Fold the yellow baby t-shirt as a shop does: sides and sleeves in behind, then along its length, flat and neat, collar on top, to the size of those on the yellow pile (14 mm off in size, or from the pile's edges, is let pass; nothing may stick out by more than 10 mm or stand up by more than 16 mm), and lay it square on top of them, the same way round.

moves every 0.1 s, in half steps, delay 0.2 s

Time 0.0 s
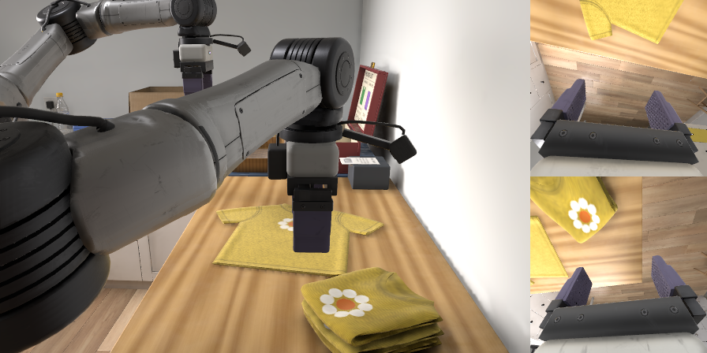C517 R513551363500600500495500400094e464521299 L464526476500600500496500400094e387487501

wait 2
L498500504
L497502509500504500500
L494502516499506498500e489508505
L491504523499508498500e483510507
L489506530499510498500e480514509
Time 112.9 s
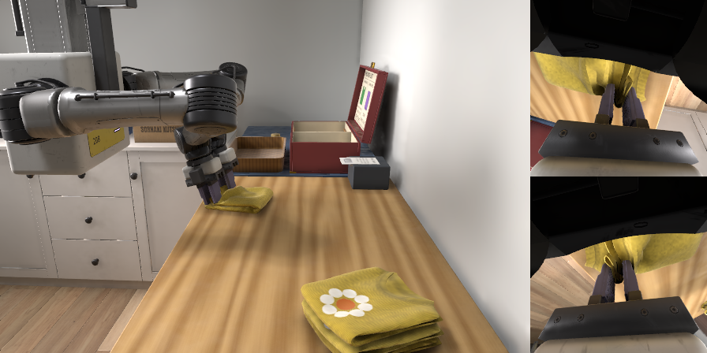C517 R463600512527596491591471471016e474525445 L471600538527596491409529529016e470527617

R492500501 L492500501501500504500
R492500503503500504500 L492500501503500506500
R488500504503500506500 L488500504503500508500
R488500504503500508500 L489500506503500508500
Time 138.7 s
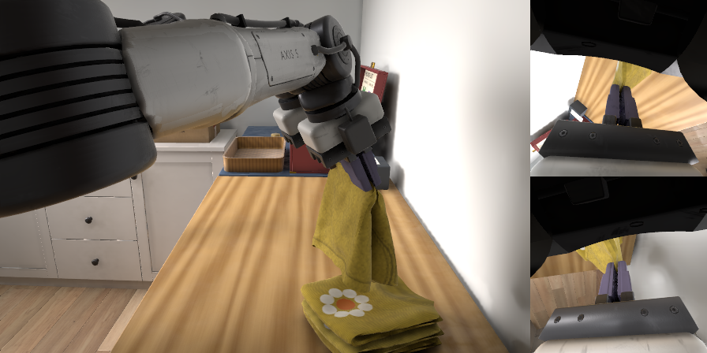C517 R538542379544589514585454525004e471506306 L530543405544589513415546475004e454498459

R560502502500492492500 L552500500502492494500
R556504504500494494500 L550504502502494494500
R552506506502494494500 L548508506502494494500
R548510510 L544508506502494494500
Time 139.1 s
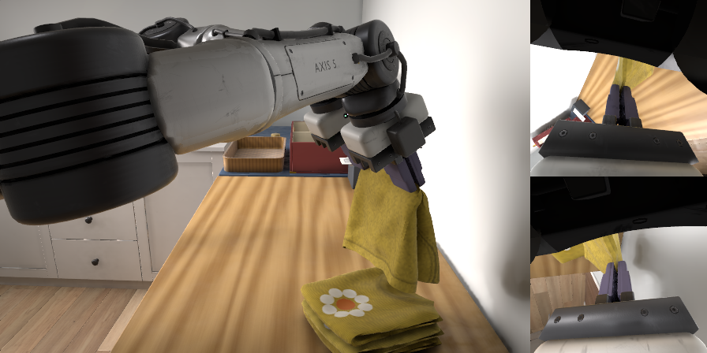C517 R551543379546587517581450530004e473510313 L541543404547587517419550470004e457502449

R544510510502496496500 L540510506502496496500
R538510509502496494500 L534510507500496496500
R530510507500496494500 L528512507500496496500
R522510507500496496500 L520510505502496496500
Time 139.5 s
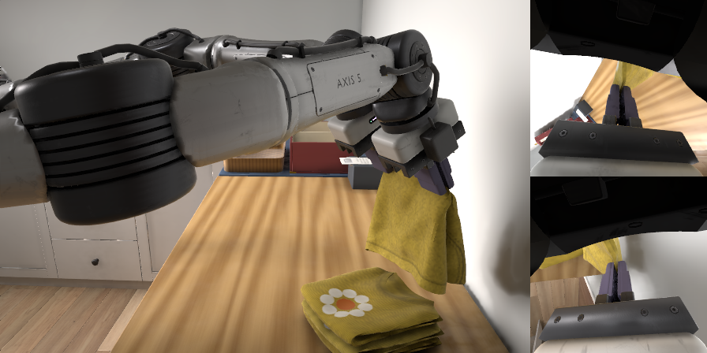C517 R560545381548585520579448532004e474514321 L550545406548585520421552468004e459507441

R518510507502496496500 L516512505502496496500
R512512504 L512510502
R508510502 L508510502500498498500
R506508502 L506510502
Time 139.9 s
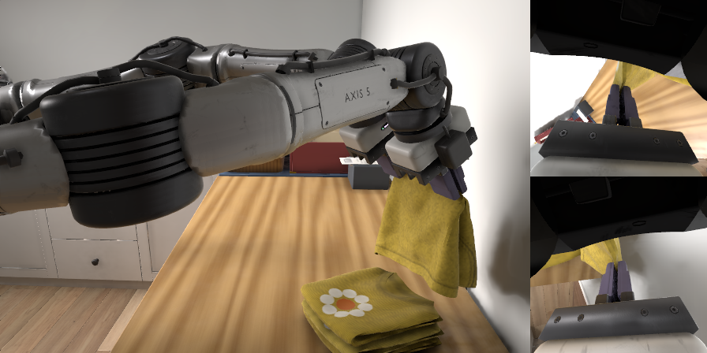C517 R564547382550584522577445534004e474517325 L553547407550584522423555466004e460510438

R506510502500500498500 L506510502
R504510502 L504510502500500498500
R502510502 L502510500
R502508500 L502508500
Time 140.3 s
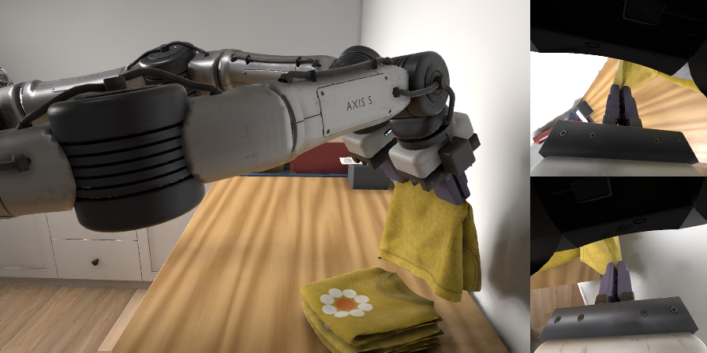C517 R565549383551583522576445533004e474518326 L554549407551583522424555466004e460511437

R502508500 L502506502
R502506500 L502506502
R502506502500500498500 L502506502
R502506500 L502506500
